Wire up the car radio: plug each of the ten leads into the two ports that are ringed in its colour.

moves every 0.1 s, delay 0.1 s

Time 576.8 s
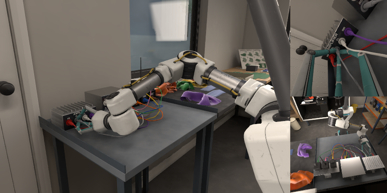C515 R429582450425526561520597484010t500484699i508506698m493506698e546521456

Rt500499501i506502501m490504502
Ri502501500
Rm495502501
Ri499500500
hold
R501500498t500501499m497500500
R502501497t500503499i498499500m499500500e498500498
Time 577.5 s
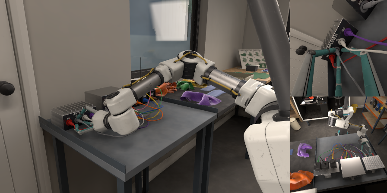C515 R430582451425526561521597484023t500482700i515509700m484510700e546521456

Rt500506500i495497500m504497500
Rt500501500m504498500
Ri495497500m504498500
Rt500500499i495497500m504497500
Ri495497500m504497500
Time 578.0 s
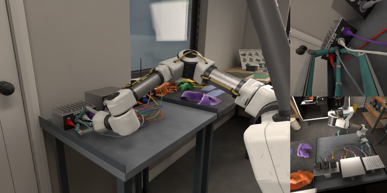C515 R430583450425526561520597484015t500482700i509505700m489507699e546521455

Ri495497500m504498500
Ri495497499m504497500
Ri499499499m504497500
Rm504497500
Rt500504498i495497498m503498498
Rt500514495i483490493m514491493
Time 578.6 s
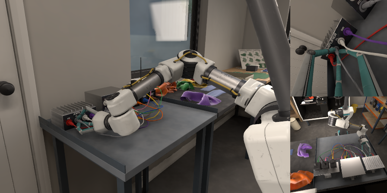C515 R430583450425526561521597484008t500481700i506503700m494504700e546521455

Rt500520493i476486489m521487489
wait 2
Ri478487488m522487489
R499499498t500519494i477486488
R497499500t500519493i477486487m523487488
R495498502t500520493i476486487m523486488
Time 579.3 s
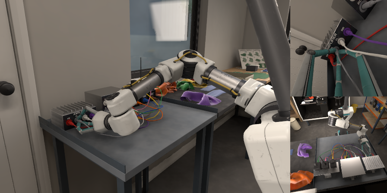C515 R430583450425526561520597484005t500484699i503502699m495503699e546521455

R495499502t500522492i473484485m526484486
R495499502t500524491i470482483m529482484
hold
hold
R498500500
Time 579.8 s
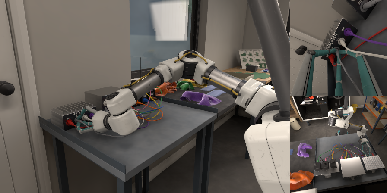C515 R429583450425526561520597484004t500485698i503503699m496504699e546521455

R500500499
R501500498
R502500497
hold
hold
hold
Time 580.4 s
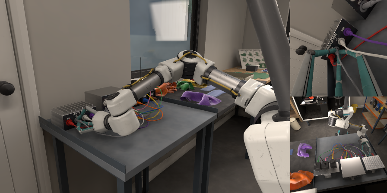C515 R430583450425526561520597484004t500485698i503503699m495504699e546521455

Rt500521493i474484485m525484486
Rt500512497i488492493m512492493
Rt500502500i505502499m496501499
Rt500499501i511506500m490505500
Ri512506501m489505501
Rm490504502
R500497499i503501500m493503501
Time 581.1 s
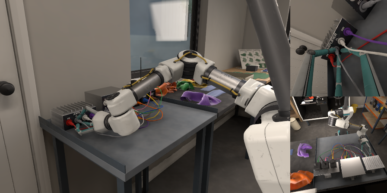C515 R430583450425526561520597484020t500482700i514508699m487508699e546521455

R500494498
R506489494t500502500m496501501
R516484485t500501500
R526475476499500499500e510481499
R533465469497501496500m499498500e514471496
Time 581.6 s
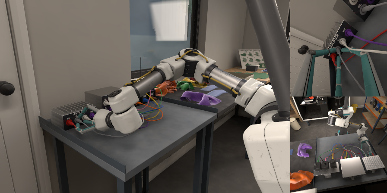C515 R433580447425526561521597484023t500483700i515509699m482510700e547519455

R535455468494502492500m503499499
R533448469490502488500m504499499
R529443473488502486500
R525439475487501484500e525471499
R522440478487501484500
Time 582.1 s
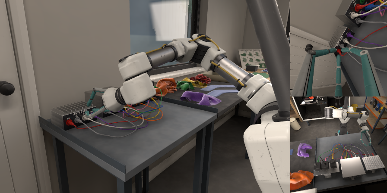C515 R447560435431543558533590472021t500483700i515509699m485509699e556505454

R518445481486502484500
R513460486488502487500
R506478492
hold
hold
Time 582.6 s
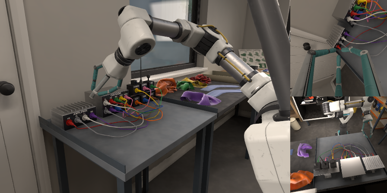C515 R454544428443564551548576457021t500483700i515509699m485509699e561497452

hold
hold
hold
hold
hold
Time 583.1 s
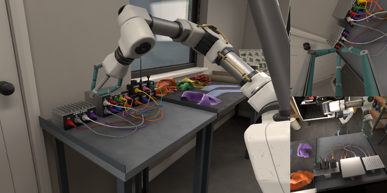C515 R454544428443564551548577457021t500483700i515509699m485509699e561497452

hold
hold
hold
hold
hold
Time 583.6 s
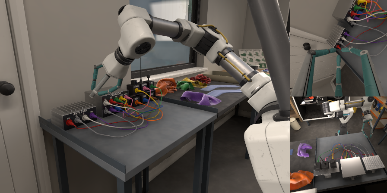C515 R454544428443564551548577458021t500483700i515509699m485509699e561497452

done
